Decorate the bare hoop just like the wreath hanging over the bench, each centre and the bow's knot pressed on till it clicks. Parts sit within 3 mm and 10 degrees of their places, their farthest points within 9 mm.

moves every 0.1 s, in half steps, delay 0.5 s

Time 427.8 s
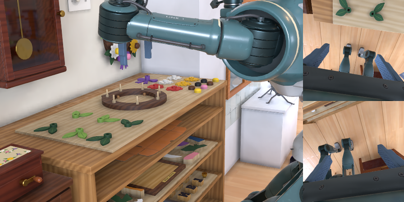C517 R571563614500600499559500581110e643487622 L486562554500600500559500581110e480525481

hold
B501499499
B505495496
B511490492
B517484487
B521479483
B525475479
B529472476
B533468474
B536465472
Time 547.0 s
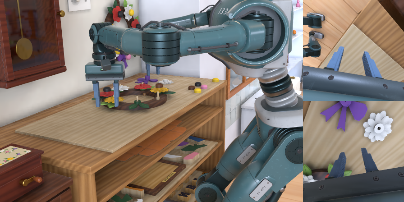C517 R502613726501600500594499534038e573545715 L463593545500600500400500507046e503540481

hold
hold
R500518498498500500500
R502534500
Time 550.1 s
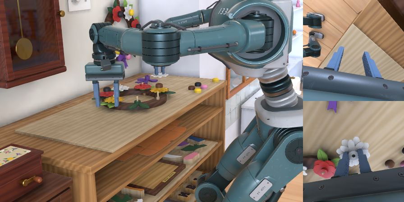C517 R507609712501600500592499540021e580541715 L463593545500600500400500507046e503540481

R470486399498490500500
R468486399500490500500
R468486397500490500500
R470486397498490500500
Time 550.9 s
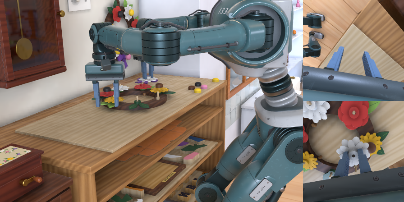C517 R493603668501600500584499554021e555551711 L463593545500600500400500507046e503539481

R486538453
R495538480
R500524496
R500508500
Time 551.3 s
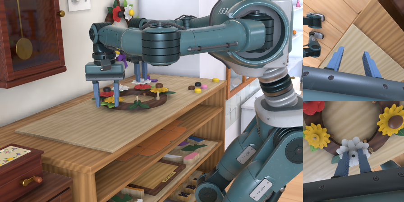C517 R487601646501600500580499560021e537555701 L463593545500600500400500507046e503539481

hold
hold
hold
R500506502500498500500
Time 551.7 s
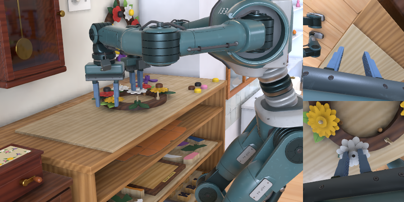C517 R483608635501600500580499561021e529559694 L463593545500600500400500507046e503539481

R500514504502496502500
R500524504
R500530500500500500500
R500532500
R500530500
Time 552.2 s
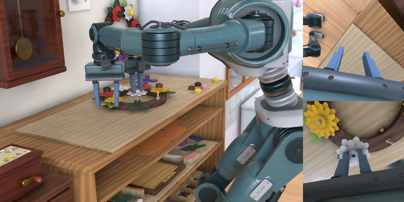C517 R483609635501600499579500561021e529559694 L463593545500600500400500507046e503539481

R500518500
hold
hold
R500502500500500500510
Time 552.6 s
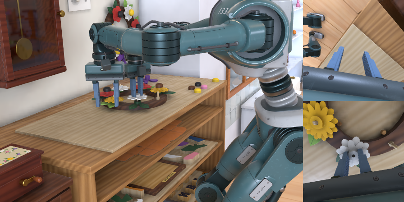C517 R483614636500600500579500562021e530561694 L463593544500600500400500507046e503539481

R500502500500500500508
hold
hold
R500492502500500500517
R502476502
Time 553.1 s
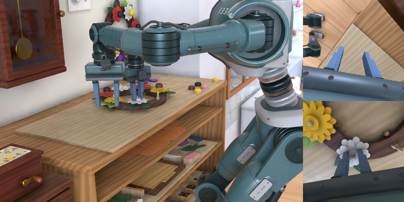C517 R483617636500600500579500562021e531562694 L463593545500600500400500507046e503539481

R513458513
R530450535
R546458556500502500500
R561476571
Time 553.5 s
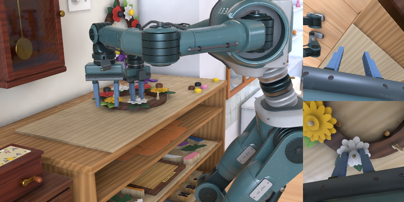C517 R483617635500600500579500562029e530562694 L463593544500600500400500507046e503539481

R567494579500504500500
R570500581
R570502581500504498500
R568504581502506498500
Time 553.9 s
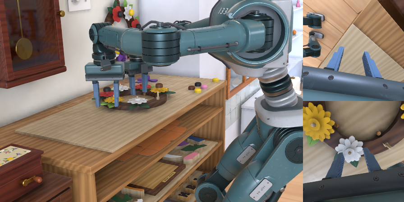C517 R486610639500600500579500562046e533559698 L463593544500600500400500507046e503539481

R567504579502506498500
R569504579500504498500
R570502581500504500500
R570502581500506500500
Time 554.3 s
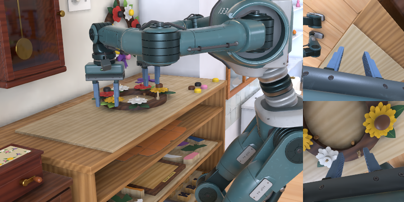C517 R500607655500600500580501560046e552553709 L463593545500600500400500507046e503539481

R568502581500506500500
R568504581500506498500e595450480
R568504581500506498500
R568504581500504500500
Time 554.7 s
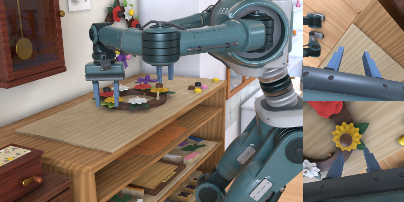C517 R514607672501600500582500557046e576544715 L463593545500600500400500507046e503539481

R570504581500504500500
R570506581500504500500
R563518575500504498500
R555534568e525494485
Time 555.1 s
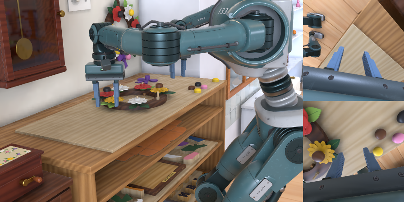C517 R529608690501600500585500553046e597531712 L463593544500600500400500507046e503539481

R540542550502502500500
R521542525
R506532508
R500516500
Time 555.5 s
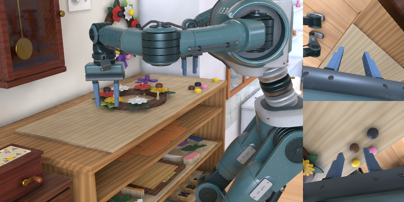C517 R544609707500600499586500551046e612523705 L463593544500600500400500507046e503539481

hold
hold
R500500500
R500508500
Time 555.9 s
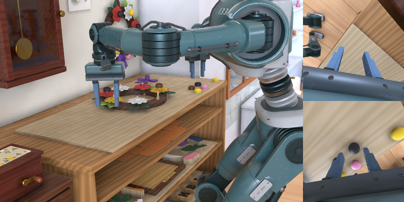C517 R553617718501600500587500549046e615522704 L463593545500600500400500507046e503540481

R500524498
R502532498
R502530498
R500520500
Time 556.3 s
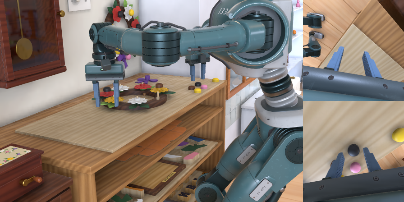C517 R553619718501600500587499549046e614522704 L463593544500600500400500507046e503540481

hold
hold
R500498500500500500460
R500500500500500500460
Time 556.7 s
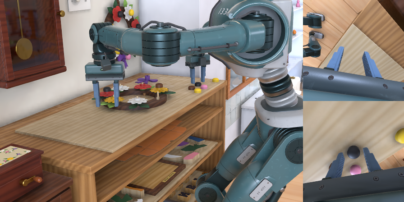C517 R553623717501600500587499549046e612523705 L463593545500600500400500507046e503540481

R500500498500500500460
R500500498500500500466
R500500500
hold
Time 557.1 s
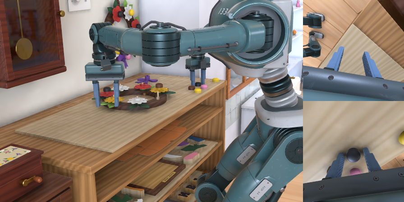C517 R553625717501600500587499549046e611524706 L463593545500600500400500507046e503540481

hold
hold
R498480500
R492460496
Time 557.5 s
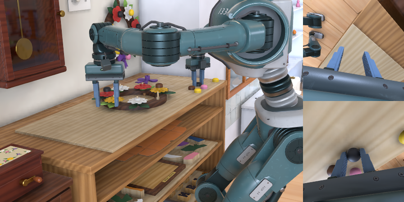C517 R553625717501600500587499549030e611524706 L463593545500600500400500507046e503540481

R467446487
R441446476e484516511
R417458468
R404472462
R398484458
R396488458
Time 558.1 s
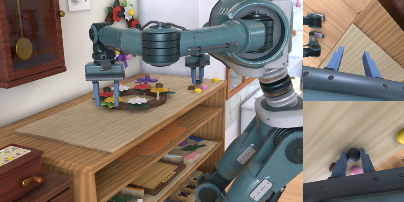C517 R552621717501600500587499549030e612523705 L463593545500600500400500507046e503540481

R396490460
R398490460
R398488460
R396488460
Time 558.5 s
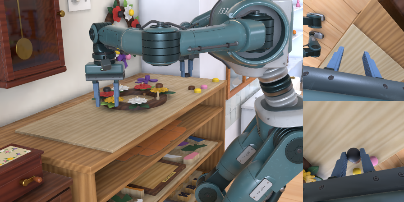C517 R536612711501600500587499549030e605527709 L463593545500600500400500507046e503539481

R398492460
R406496462
R431504473e427522485
R457512484
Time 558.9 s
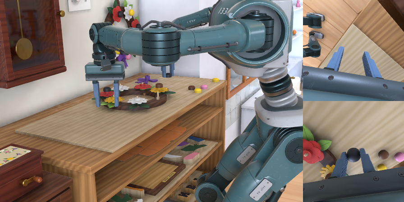C517 R514610702501600500587499549030e586538715 L463593545500600500400500507046e503539481

R482510493
hold
hold
hold
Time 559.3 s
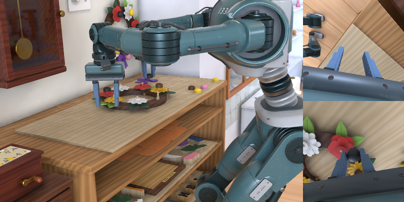C517 R493608694501600500587499549030e565548713 L463593545500600500400500507046e503539481

hold
hold
R502500502
hold
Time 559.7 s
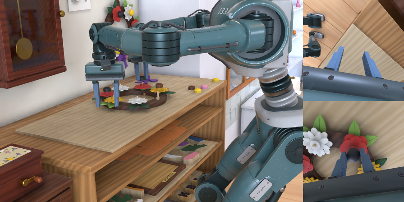C517 R487610691501600500587499549030e559550712 L463593545500600500400500507046e503540481

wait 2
R500506500
R500514500
R502522500502500500500
R502522502
R500514500
hold
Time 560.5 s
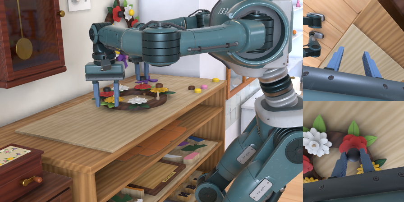C517 R488610692501600500587499549030e559549712 L463593545500600500400500507046e503540481

hold
hold
R500500500500500500510
R500500500500500500507
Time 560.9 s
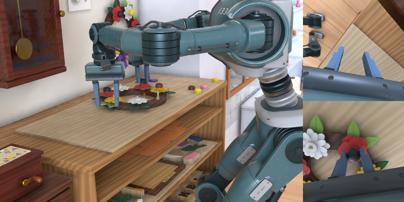C517 R488614692501600501587499549030e559550712 L463593545500600500400500507046e503540481

hold
hold
R500494500
R500486500
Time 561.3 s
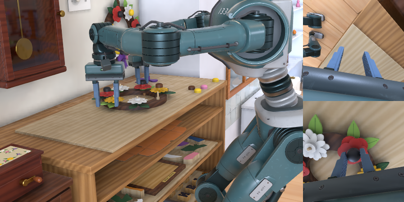C517 R488614692501600501587499549030e559551712 L463593545500600500400500507046e503540481

R500478500
R500476500498500500500
R500482500
R500490500
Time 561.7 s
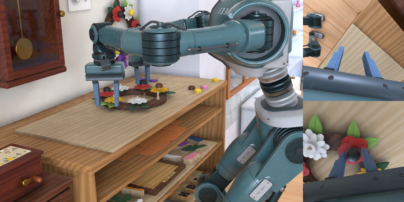C517 R488615692501600501587499549037e559551712 L463593545500600500400500507046e503540481

hold
R500500500
R500502500500500500472
hold
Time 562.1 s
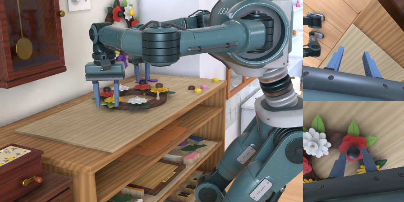C517 R488611691501600501587499549037e559550712 L463593545500600500400500507046e503540481

hold
hold
hold
hold
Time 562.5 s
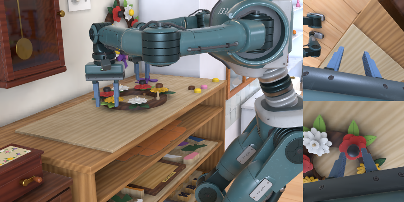C517 R488609691501600500587499549037e560549712 L463593545500600500400500507046e503540481

R500504500
R500510500
R500518500
R500520500
